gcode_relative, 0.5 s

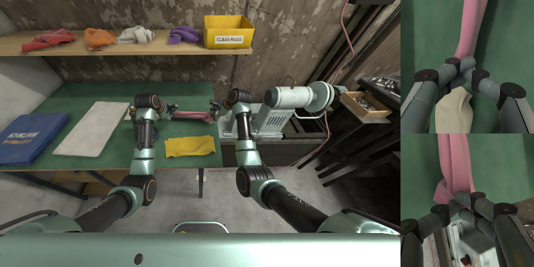R 692 -70 866, 49 39 -78, 87 -11 49, 0, tips 0 -17 143, 12 -6 144, -12 -4 143. L 680 156 870, 58 -21 -79, -81 -7 -58, 0, tips 0 2 144, 12 2 146, -12 -8 144. Base. Head 0 52. Camera 130 0 1385, 62 0 -79, 0 -100 0

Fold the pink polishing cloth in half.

T1 G91 G1 X-22.5 Y-0.5 Z-12.8 A1.9 B0.9 C0.8 S0.0
T2 G91 G1 X-20.5 Y0.3 Z-16.5 A0.0 B0.0 C0.0 S0.2
